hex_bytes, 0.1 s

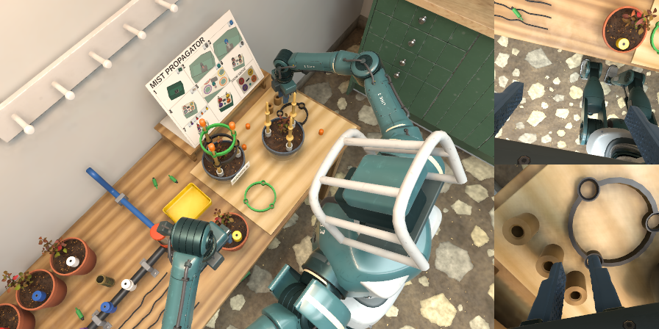R 63 1171 858, 0 100 -1, 46 -1 -89, 26. L -143 835 163, 0 100 0, 64 0 77, 110. Base. Camera 1258, -6 90 43, 100 7 0

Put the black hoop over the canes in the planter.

8347F4850800800800C3D800800800800800800000800800800
